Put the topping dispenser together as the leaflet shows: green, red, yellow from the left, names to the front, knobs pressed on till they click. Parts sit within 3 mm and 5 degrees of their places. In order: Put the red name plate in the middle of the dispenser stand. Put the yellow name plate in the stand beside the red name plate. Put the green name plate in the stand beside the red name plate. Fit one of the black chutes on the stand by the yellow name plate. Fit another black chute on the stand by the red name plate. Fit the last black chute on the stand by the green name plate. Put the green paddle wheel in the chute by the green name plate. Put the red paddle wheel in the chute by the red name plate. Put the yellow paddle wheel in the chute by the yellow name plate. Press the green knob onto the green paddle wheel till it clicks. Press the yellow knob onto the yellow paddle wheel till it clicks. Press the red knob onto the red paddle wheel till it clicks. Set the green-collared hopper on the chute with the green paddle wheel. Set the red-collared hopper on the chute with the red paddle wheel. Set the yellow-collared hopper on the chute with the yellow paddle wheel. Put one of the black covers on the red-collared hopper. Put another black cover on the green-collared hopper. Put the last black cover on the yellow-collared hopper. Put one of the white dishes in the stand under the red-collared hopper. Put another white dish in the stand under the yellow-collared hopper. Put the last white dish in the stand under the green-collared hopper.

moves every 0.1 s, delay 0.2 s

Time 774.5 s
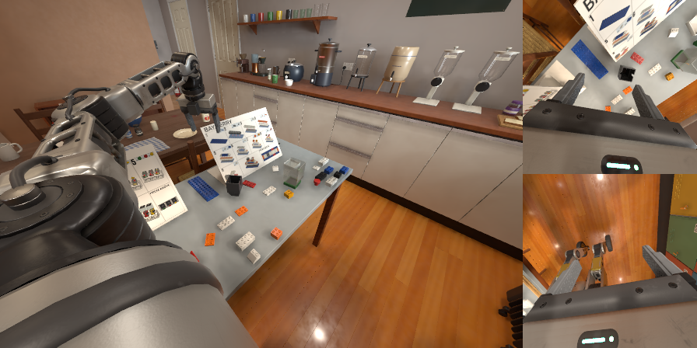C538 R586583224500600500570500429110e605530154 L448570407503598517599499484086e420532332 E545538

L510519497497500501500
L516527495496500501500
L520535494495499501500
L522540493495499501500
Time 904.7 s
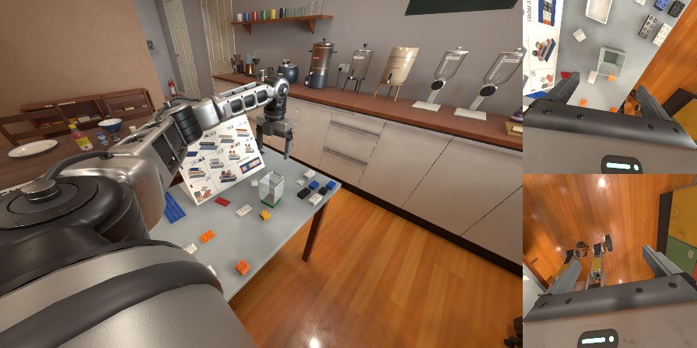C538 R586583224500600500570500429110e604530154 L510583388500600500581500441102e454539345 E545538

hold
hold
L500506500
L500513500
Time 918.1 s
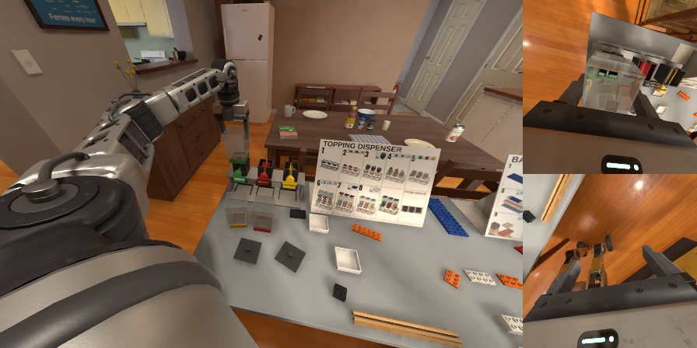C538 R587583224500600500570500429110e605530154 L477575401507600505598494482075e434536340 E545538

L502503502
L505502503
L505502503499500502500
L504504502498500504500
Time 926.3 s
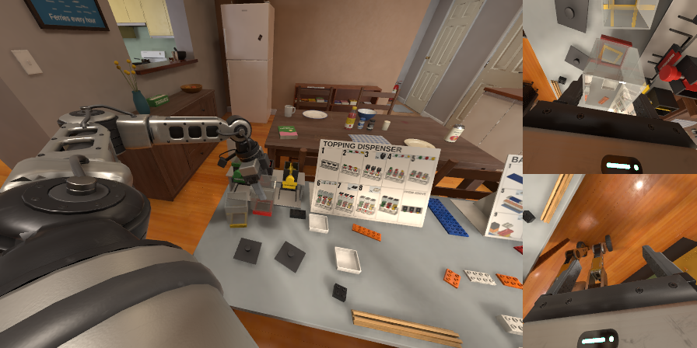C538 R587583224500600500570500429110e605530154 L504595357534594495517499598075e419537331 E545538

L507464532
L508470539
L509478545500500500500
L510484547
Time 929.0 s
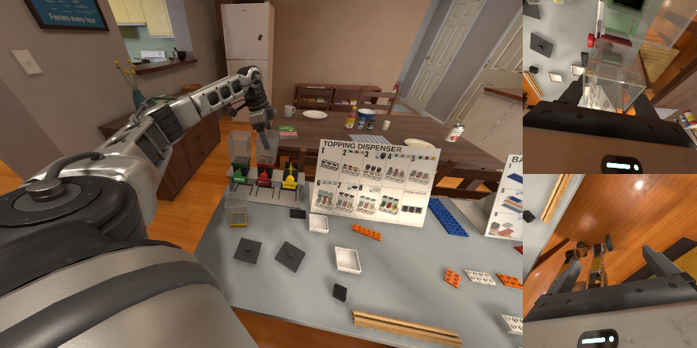C538 R586583224500600500570500429110e605530154 L508576396530595501518493598075e444538343 E545538

L497502505498500499500
L498504503497500498500
L498505503497500498500
L498505502497500498500
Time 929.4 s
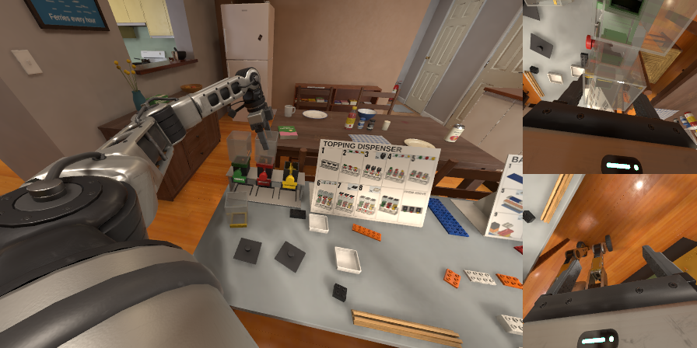C538 R586583224500600500570500429110e605530154 L507577397531595499518495598075e445539343 E545538

L499505501497500498500
hold
L500501500
hold
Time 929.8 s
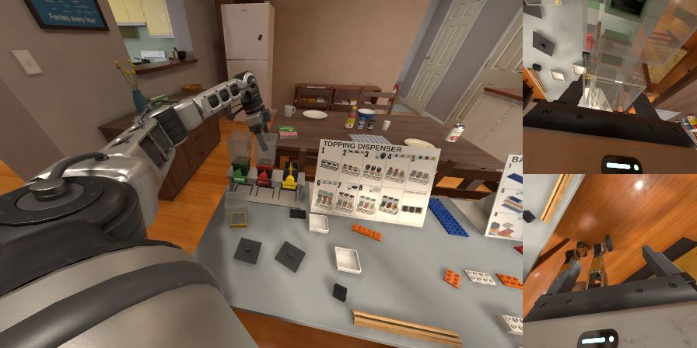C538 R586583224500600500570500429110e605530154 L506580398534594494518499598075e446540343 E545538

hold
L500500500
L500500500500500500510
hold
L500499500
L500493500
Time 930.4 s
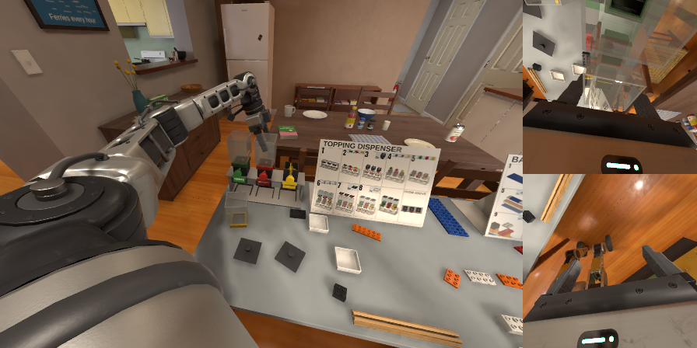C538 R586583224500600500570500429110e605530154 L506580398534594494518499598086e446540343 E545538

L500486500
L500474500
L499464499
L494466493500499500500
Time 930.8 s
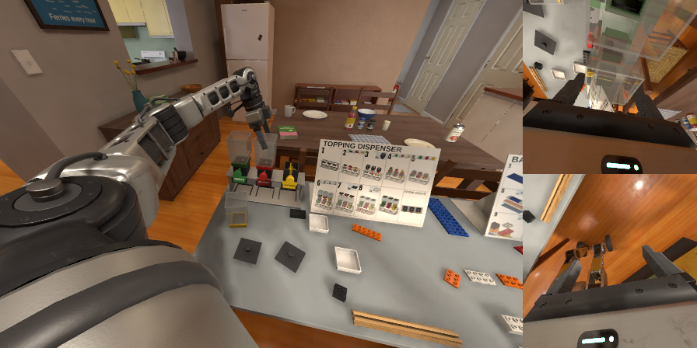C538 R586583224500600500570500429110e605530154 L506576398534594494518499598085e446539343 E545538

L488475486500497500500
L479487475500495500500
L471497465499494500516
L467502459499494500500
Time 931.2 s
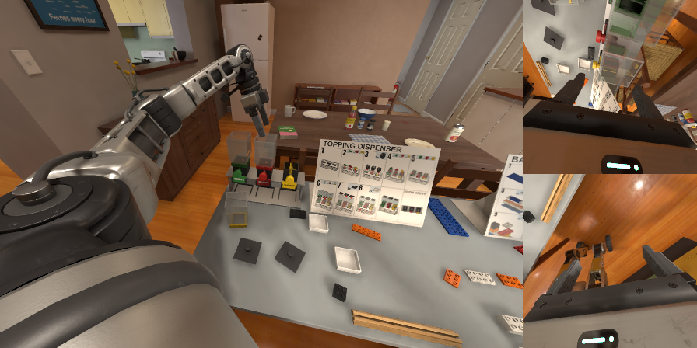C538 R586583224500600500570500429110e605530154 L504564395534594495516499599085e443535343 E545538

L467506459499494500500
L470519463499494500500
L474534468499495500500
L478544473499496500500
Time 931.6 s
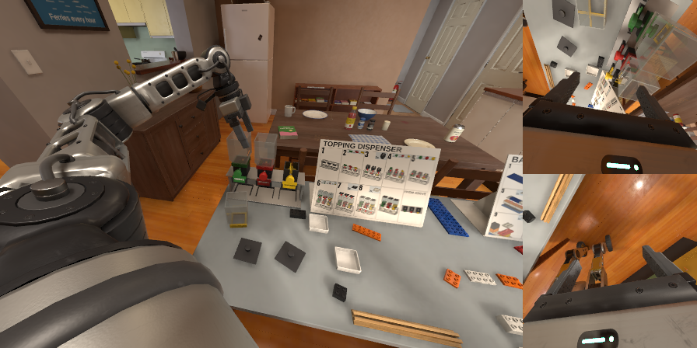C538 R587583224500600500570500429110e605530154 L489565377534594499506499600101e421534333 E545538

L482548478499496500500
L484550481499497500500e483494481
L486550484499497500500
L490547487
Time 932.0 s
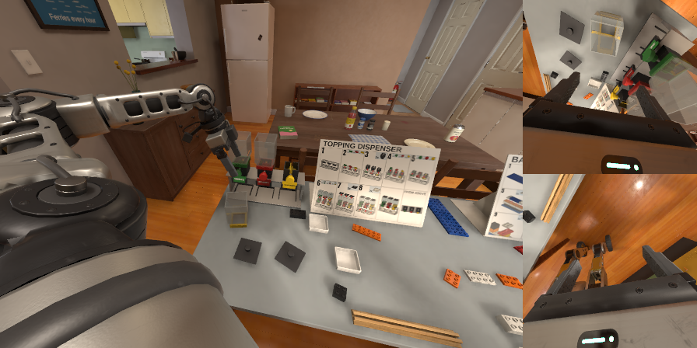C538 R587583224500600500570500429110e605530154 L480584366534594501499500600101e406529320 E545538

L493543490500499500500
L498530494
L501518498
L501509500
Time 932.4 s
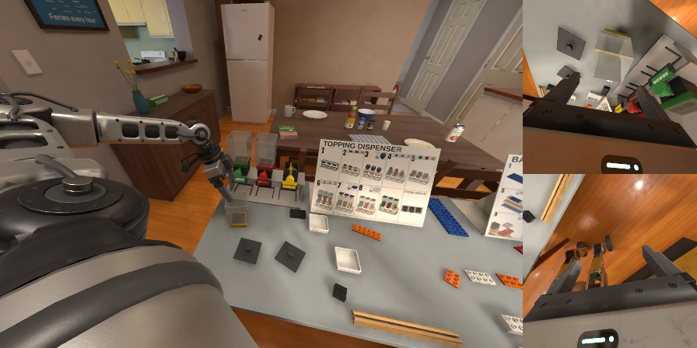C538 R586583224500600500570500429110e605530154 L476603360534594501496500600101e404528317 E545538

L500503500500499500500
hold
hold
hold
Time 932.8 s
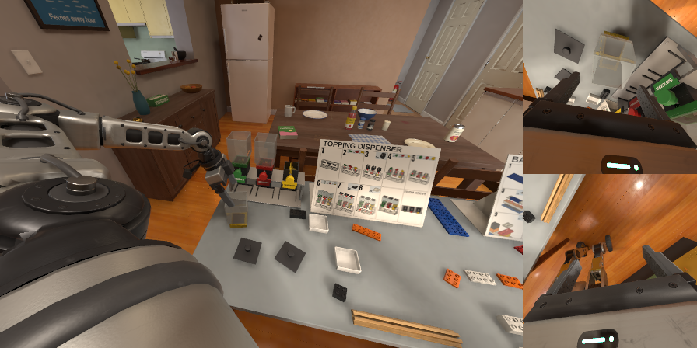C538 R586583224500600500570500429110e605530154 L476607360534594501496500600101e405528318 E545538

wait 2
L501504501
L503510501
L504518500
L505524501
L505524501
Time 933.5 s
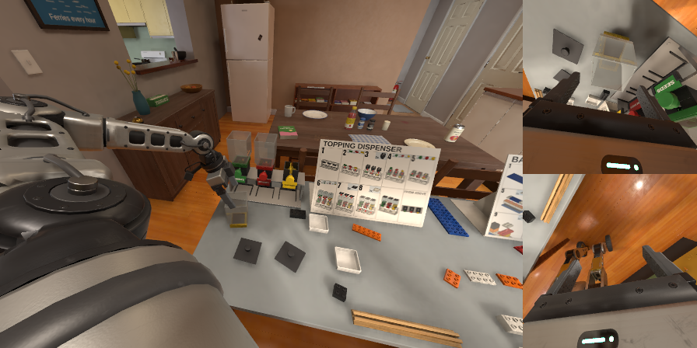C538 R586583224500600500570500429110e605530154 L477609360534594501496500600101e405529319 E545538

L504521500
L503516500
L501511500
L501505500
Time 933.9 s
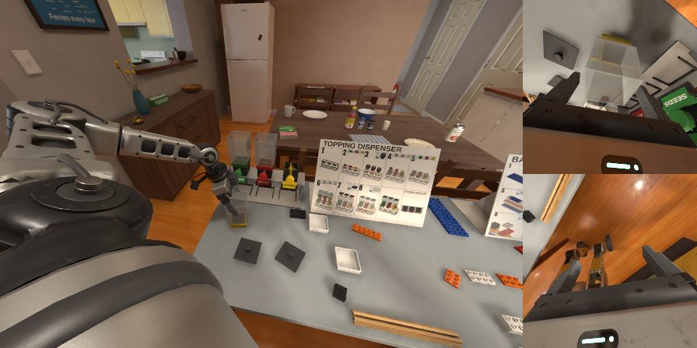C538 R586583224500600500570500429110e605530154 L479620360534594501496500600101e409532323 E545538

hold
L500500500
L500500500500500500460
L500500500500500500460
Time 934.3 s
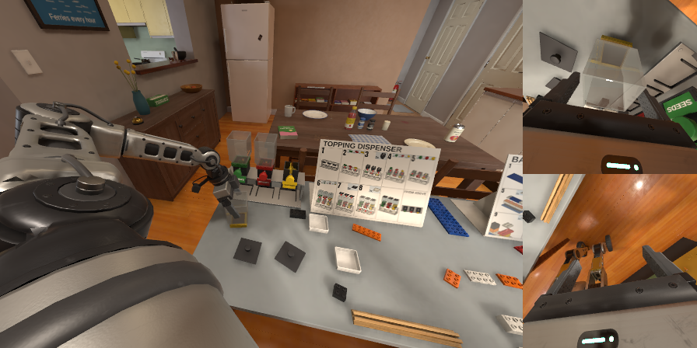C538 R586583224500600500570500429110e605530154 L479622361534594501495500600101e410533324 E545538

L500500500500500500460
L500500500500500500490
L500500500500500500490
L500500500500500500490
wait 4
L500494500
L500486500
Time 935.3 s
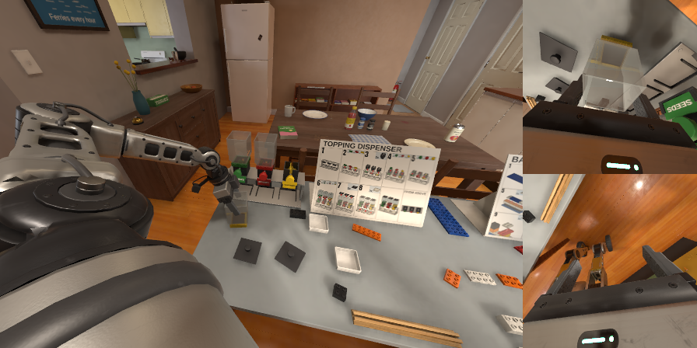C538 R586583224500600500570500429110e605530154 L479622361534594501495500600075e410533324 E545538

L502473501
L505462503
L510454506500501500500
L515451508500502500500
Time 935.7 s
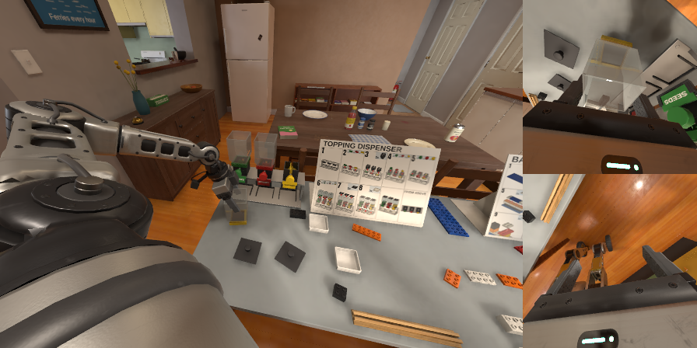C538 R586583224500600500570500429110e605530154 L479616361534594501495500600075e408531322 E545538

L517450509500502500500
L518450509500502500500
L518450510500502500500
L518450510500502500500
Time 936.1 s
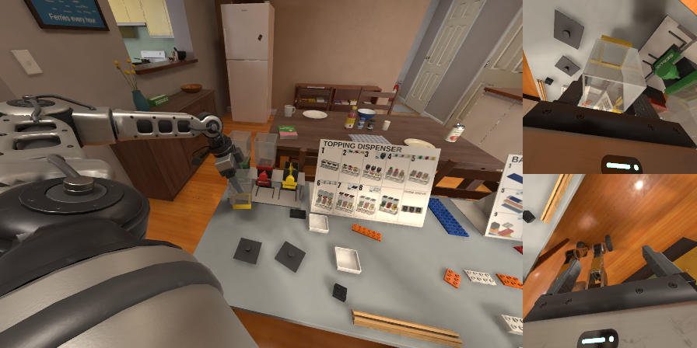C538 R587583224500600500570500429110e605530154 L484597363534594501497500600075e408531322 E545538

L519450510500502500500
L520451511500502499500
Re499500500 L521452511500502499500e529500521
L521452511500503500500e534496522
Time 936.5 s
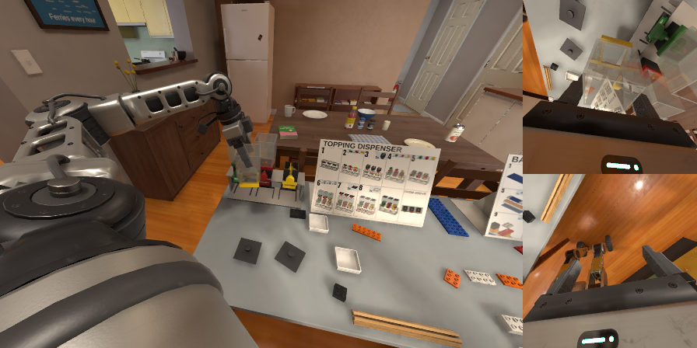C538 R586583224500600500570500429110e605530154 L493573368534594500501500600075e415533329 E545538

L523452513501503500500e539493521
L526456514501503500500e544490520
L531461517500503500500e549486518
L536470520500504500500e551482514
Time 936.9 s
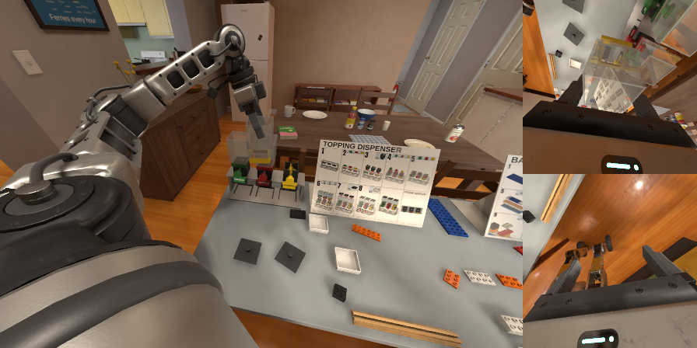C538 R587583224500600500570500429110e605530154 L502552373534594498505500600075e430533338 E545538

L540488522501504500500e548486509
L542507523501504500500
L539525522501504500500
L534537520501504499500
